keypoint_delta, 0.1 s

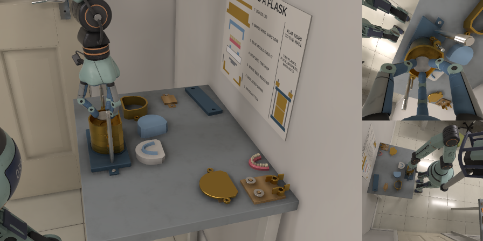R -180 484 820, 4 100 2, 95 -4 31, 28, tips 0 -22 147, 20 12 147, -19 10 147. Base. Camera 605, 1 53 85, 100 -3 0

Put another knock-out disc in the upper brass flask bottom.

R502504501514499505486501495t500506498i491494496m509495496
